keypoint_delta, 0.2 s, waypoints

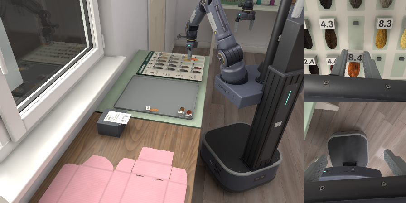R 627 574 1680, 0 100 0, 94 0 35, 110. L 263 747 1612, 0 100 -1, 33 1 94, 29. Base. Camera 815, 0 58 82, 100 0 0

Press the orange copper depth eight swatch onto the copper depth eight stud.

R500500499500499501500500501 L546516548493500492507500508 B500500500
